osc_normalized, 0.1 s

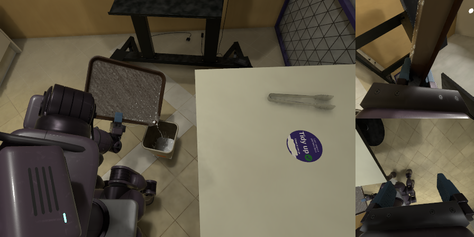R 628 -367 973, 0 1 -100, 0 -100 -1, 94. L 73 531 544, 17 87 45, 50 -47 73, 22. Camera 467 -10 1537, -6 46 -89, 100 1 -7

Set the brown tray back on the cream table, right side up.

[0.000, 0.000, 0.000, 0.000, 0.000, 0.000, -1.00, 0.009, -0.005, 0.010, 0.013, 0.023, 0.000, 0.99]
